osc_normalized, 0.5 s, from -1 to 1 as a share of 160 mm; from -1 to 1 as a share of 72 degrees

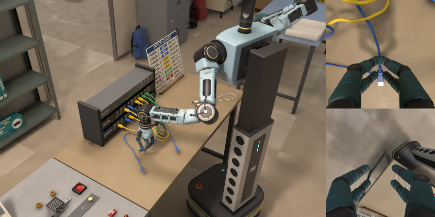R 268 -422 230, 0 0 -100, -81 59 0, 44, tips 19 -30 131, 19 30 131, -19 30 131, -19 -30 131. L 154 543 54, 0 2 -100, -100 -9 0, 0, tips 18 3 132, 19 -7 132, -19 -12 131, -19 11 131. Base. Camera -889 1259 1219, 63 -50 -59, -62 -78 0

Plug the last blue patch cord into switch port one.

[0.002, 0.001, 0.000, 0.000, 0.000, 0.000, 0.20, 0.000, 0.000, 0.000, 0.000, 0.000, 0.000, 0.000, 0.000, 0.000, 0.000, 0.000, 0.000, 0.393, 0.139, 0.061, -0.006, 0.003, -0.608, 1.00, 0.000, 0.000, 0.000, 0.000, 0.000, 0.000, 0.000, 0.000, 0.000, 0.000, 0.000, 0.000, 0.000, 0.000, 0.000]
